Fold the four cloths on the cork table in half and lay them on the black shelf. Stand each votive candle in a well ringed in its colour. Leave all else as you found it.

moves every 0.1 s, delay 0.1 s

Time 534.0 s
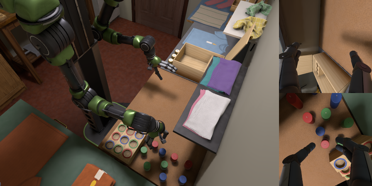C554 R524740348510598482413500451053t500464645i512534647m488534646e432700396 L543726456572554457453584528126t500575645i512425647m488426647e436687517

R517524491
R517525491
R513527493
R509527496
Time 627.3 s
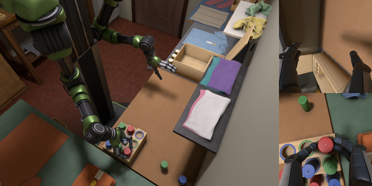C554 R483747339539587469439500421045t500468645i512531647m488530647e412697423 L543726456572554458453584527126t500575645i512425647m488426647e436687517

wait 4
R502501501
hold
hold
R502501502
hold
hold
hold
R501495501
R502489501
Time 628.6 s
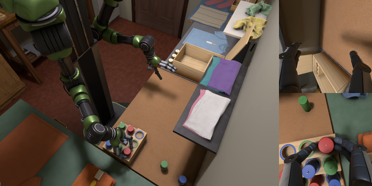C554 R483747339539587469439500421045t500468645i512531647m488531647e412697423 L543726456572554458453584527126t500575645i512425647m488426647e436687517

R503480501
R507475500501501500500
R518476497503504502500
R531482493505507505500
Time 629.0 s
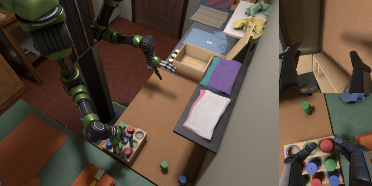C554 R484740339539587469438500421045t500468645i512531647m488531647e412697422 L543726456572554458453584527126t500575645i512425647m488426647e436687517

R542490491507509507500
R547497489508510507500
R548504489508510507500
R547509490508510507500
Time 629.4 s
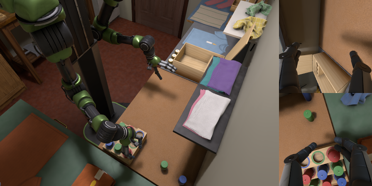C554 R496737336530591473431501428045t500468645i512531647m488531647e416700411 L543726456572554458453584527126t500575645i512425647m488426647e436687517

R545513490507510507500
R545516490507510506500
R544517490507510506500
R544517490507509505500
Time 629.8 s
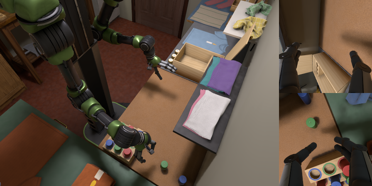C554 R511741332520595478423501436045t500468645i512531647m488531647e426701398 L543726456572554458453584527126t500575645i512425647m488426647e436687517

R544517490505507504500
R544517490503505503500
R540517492502504502500
R533517493
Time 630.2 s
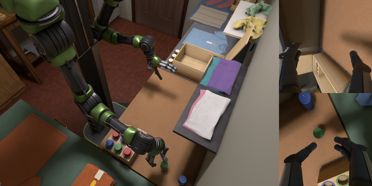C554 R525747328513598482418500442045t500468645i512531647m488531647e438699389 L543726456572554458453584528126t500575645i512425647m488426647e436687517

R523517496501502501500
R515515497
R508510499
hold
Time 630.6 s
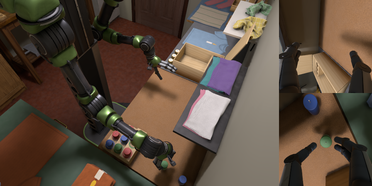C554 R533752326511598483417500444045t500468645i512531647m488531647e446696384 L543726456572554458453584528126t500575645i512425647m488426647e436687517

R501502502
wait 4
R499500501
hold
hold
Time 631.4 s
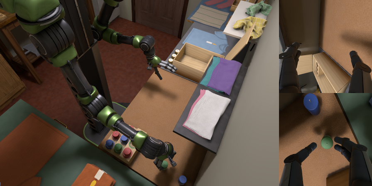C554 R533753326512598483417500444045t500468645i512531647m488531647e446696383 L543726456572554458453584528126t500575645i512425647m488426647e436687517

hold
R499502501t500497500i500503500m500503500
R498505501
R498509500500499500500t500498500
R498512501
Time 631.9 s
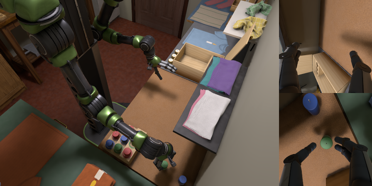C554 R533754326512598483417500444049t500466645i512532647m488532647e446696383 L543726456572554458453584528126t500575645i512425647m488426647e436687517

R499513501
R500514501
R500512501
R500511501
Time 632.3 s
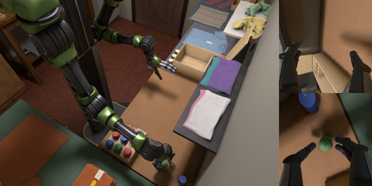C554 R533758326512598483417500444050t500466645i512533647m488533647e446696383 L543726456572554458453584528126t500575645i512425647m488426647e436687517

hold
hold
hold
hold
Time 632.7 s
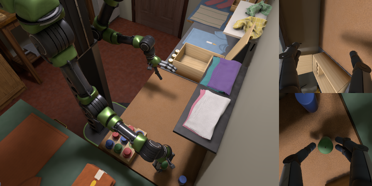C554 R533760326512598483417500444050t500466645i512533647m488533647e446696383 L543726456572554458453584528126t500575645i512425647m488426647e436687517

Rt500504500i500496500m500496500
Rt500505500i500495500m500495500
Ri500495500m500495500
Rt500505500i500495500m500495500
Rt500505500i500495500m500495500
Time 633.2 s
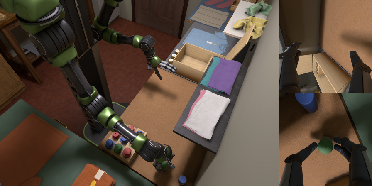C554 R533760326512598483417500444042t500470645i512529647m488529647e446696383 L543726456572554458453584528126t500575645i512425647m488426647e436687517

Rt500505500i500495500m500495500
Rt500505500i500495500m500495500
Rt500502500i500495500m500495500
Rt500499500i500495500m500499500
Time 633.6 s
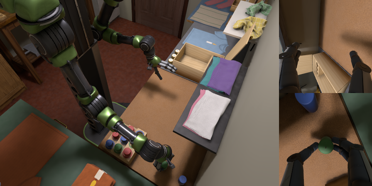C554 R533760326512598483417500444032t500474646i512523647m488525647e446696383 L543726456572554458453584528126t500575645i512425647m488426647e436687517

Rt500502499i500499499m500498499
Rt500508498i500497499m500495498
Rt500512497i500495498m500492498
Ri500494498
R500500502i500493498m500492498
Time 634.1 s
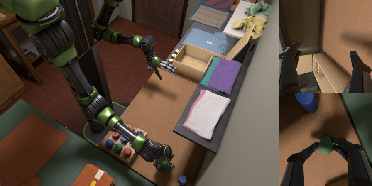C554 R533760326512598483417500444030t500476645i512522647m488524647e446696383 L543726456572554458453584528126t500575645i512425647m488426647e436687517

Rm500491498
hold
hold
R500494502t500510497i500492498
R499487502m500491497
